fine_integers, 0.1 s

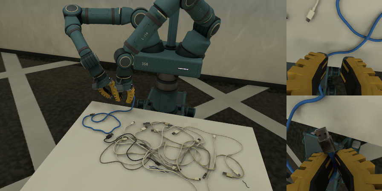R 401 -241 49, -9 46 -88, 24 -85 -47, 3. L 489 -145 91, 0 0 -100, -3 -100 0, 21. Camera 1243 102 611, -83 -18 -53, -23 97 3
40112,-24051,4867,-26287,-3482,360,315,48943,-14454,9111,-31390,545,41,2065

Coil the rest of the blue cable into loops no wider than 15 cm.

40147,-24067,4875,-26280,-3481,360,338,50929,-16685,8577,-31349,2416,-4,1900
